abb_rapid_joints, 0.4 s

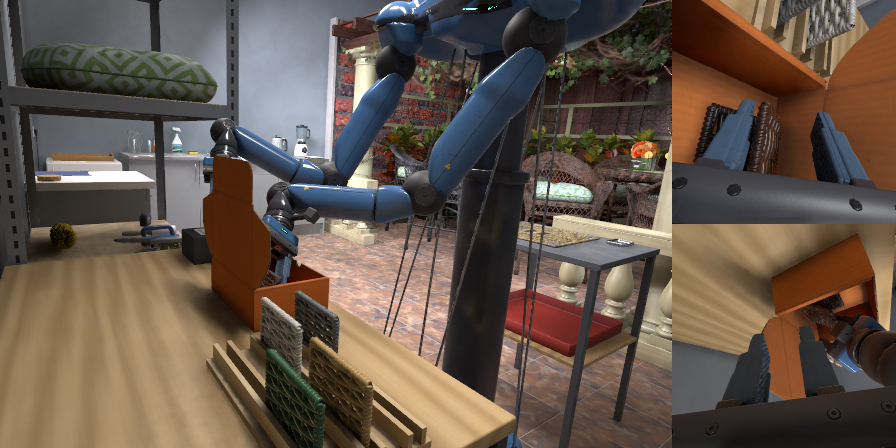R joints 19 22 96 45 -111 -71, 567 -228 180, 20 62 -75, -95 31 0, 30. L joints -41 24 67 -54 -98 -35, 554 47 77, 42 70 -58, 78 5 63, 54. Torso joints 693. Base. Camera 837 770 346, -50 -84 -20, -86 50 5
T_ROB_R: MoveAbsJ [18.9,21.6,96.1,44.7,-111.1,-71.2], vmax, fine, tool0;
T_ROB_R: g_MoveTo 29.7;
T_ROB_L: MoveAbsJ [-40.5,23.9,66.6,-54.4,-97.8,-35.0], vmax, fine, tool0;
T_ROB_L: g_MoveTo 54.2;
Set_torso [693.2];
Set_base [0.0,0.0,0.0];

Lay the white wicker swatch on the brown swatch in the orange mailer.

T_ROB_L: MoveAbsJ [-40.5,23.9,66.5,-54.4,-97.8,-34.9], vmax, fine, tool0;
T_ROB_L: g_MoveTo 67.9;
Set_base [0.1,0.0,0.0];
